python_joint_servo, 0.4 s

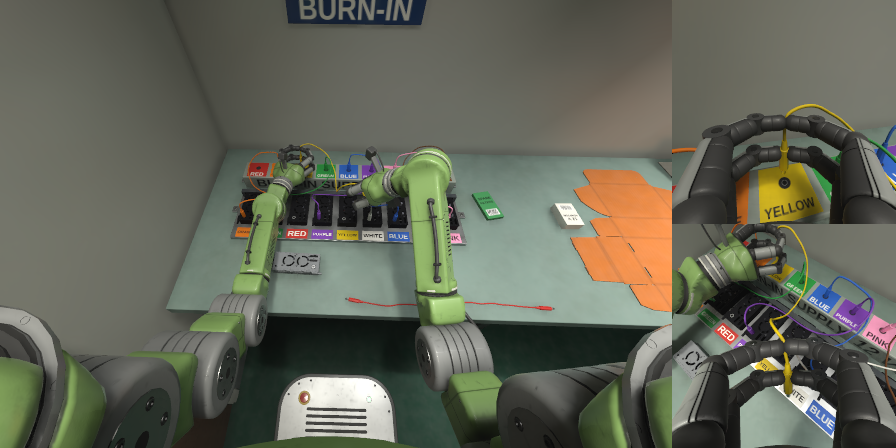R joints -7 -18 69 73 54 -107 98, 583 -50 175, 50 41 -76, 63 -77 0, 0, tips 18 -6 130, 18 7 131, -18 14 129, -18 -6 129. L joints -1 21 4 64 91 -16 6, 797 130 126, 97 -25 -2, -25 -97 0, 0, tips 19 7 130, 18 -5 130, -18 -9 129, -18 10 129. Torso joints 679. Base. Camera 107 2 714, 57 1 -82, 2 -100 0
right.servo_j([-0.120, -0.306, 1.201, 1.270, 0.949, -1.873, 1.705])
right.gripper.move(0.000)
right.move_thumb(0.018, -0.006, 0.130)
right.move_index(0.018, 0.007, 0.131)
right.move_middle(-0.018, 0.014, 0.129)
right.move_ring(-0.018, -0.006, 0.129)
left.servo_j([-0.011, 0.372, 0.077, 1.114, 1.596, -0.278, 0.112])
left.gripper.move(0.000)
left.move_thumb(0.019, 0.007, 0.130)
left.move_index(0.018, -0.005, 0.130)
left.move_middle(-0.018, -0.009, 0.129)
left.move_ring(-0.018, 0.010, 0.129)
torso.move(0.679)
base.move(0.000, 0.000, 0.000)

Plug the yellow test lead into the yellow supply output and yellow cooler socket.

right.servo_j([-0.121, -0.307, 1.199, 1.270, 0.948, -1.869, 1.702])
right.move_thumb(0.018, 0.013, 0.115)
right.move_index(0.018, -0.022, 0.106)
right.move_middle(-0.018, -0.011, 0.110)
right.move_ring(-0.018, 0.019, 0.108)
left.servo_j([-0.012, 0.382, 0.065, 1.109, 1.614, -0.277, 0.093])
left.move_thumb(0.019, -0.011, 0.115)
left.move_index(0.018, 0.022, 0.107)
left.move_middle(-0.018, 0.016, 0.110)
left.move_ring(-0.018, -0.015, 0.109)
